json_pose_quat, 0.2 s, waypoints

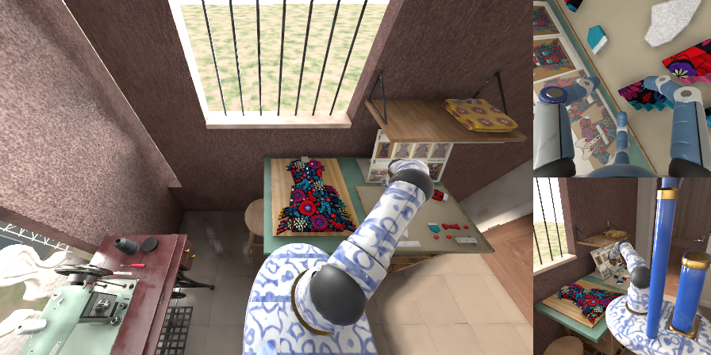R 556 -531 57, 17 -51 -85, -31 79 -53, 70, tips 0 -43 146, 37 22 146, -37 21 146. Base. Head 0 52. Camera 16 151 829, 62 0 -78, 0 -100 0
{"arm": {"position": [0.556, -0.531, 0.057], "rotation": [0.037, -0.172, 0.945, -0.274], "gripper": 0.070, "thumb": [0.000, -0.043, 0.146], "index": [0.037, 0.022, 0.146], "middle": [-0.037, 0.021, 0.146]}, "base": [0.000, 0.000, 0.000], "head": [0.002, 0.900]}

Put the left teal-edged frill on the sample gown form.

{"arm": {"position": [0.556, -0.531, 0.046], "rotation": [0.034, -0.173, 0.947, -0.269], "gripper": 0.071, "thumb": [0.000, -0.044, 0.147], "index": [0.038, 0.022, 0.146], "middle": [-0.038, 0.021, 0.146]}, "head": [0.003, 0.900]}
